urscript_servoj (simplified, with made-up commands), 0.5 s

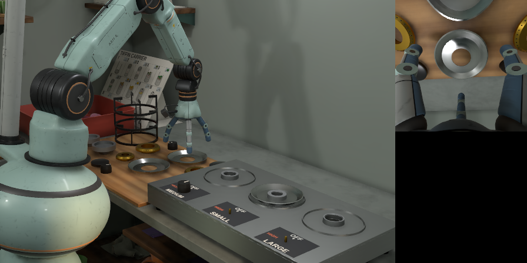R joints -17 39 95 -4 39 -36, 490 159 74, 0 -1 -100, 55 83 -1, 142, tips 0 -85 146, 73 43 145, -73 42 145. Torso joints 276. Base. Camera -638 -1339 673, 59 75 -29, 79 -61 1
servoj([-0.3033, 0.6771, 1.6649, -0.0762, 0.6762, -0.6254])
rq_move(0)
set_thumb([0.000, -0.085, 0.146])
set_index([0.073, 0.043, 0.145])
set_middle([-0.073, 0.042, 0.145])
set_torso([0.276])
set_base([0.000, 0.000, 0.0000])

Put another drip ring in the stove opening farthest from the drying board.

servoj([-0.3027, 0.6932, 1.6655, -0.0782, 0.6584, -0.6241])
set_index([0.073, 0.042, 0.145])
set_middle([-0.072, 0.042, 0.145])
